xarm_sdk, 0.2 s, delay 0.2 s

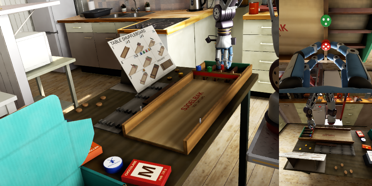R 630 -287 104, -1 1 -100, 1 -100 -1, 21, tips 19 -17 147, 18 20 147, -18 12 145, -18 -12 145. Base. Camera 227 961 543, 55 -74 -39, -82 -55 -12
arm.set_servo_cartesian([630.0, -287.0, 104.3, -179.6, 0.4, 0.5])
arm.set_gripper_position(143)
arm.move_thumb(18.8, -17.1, 147.2)
arm.move_index(18.4, 20.0, 147.1)
arm.move_middle(-18.4, 11.7, 145.2)
arm.move_ring(-18.4, -12.5, 145.0)
base.move(0.0, 0.0, 0.0)

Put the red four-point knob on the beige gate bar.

arm.set_servo_cartesian([630.1, -287.6, 95.2, -179.6, 0.4, 0.5])
arm.set_gripper_position(40)
arm.move_thumb(18.8, -9.3, 144.3)
arm.move_index(18.4, 9.2, 144.1)
arm.move_middle(-18.4, 9.3, 144.4)
arm.move_ring(-18.4, -10.4, 144.1)
base.move(0.0, 0.1, 0.0)
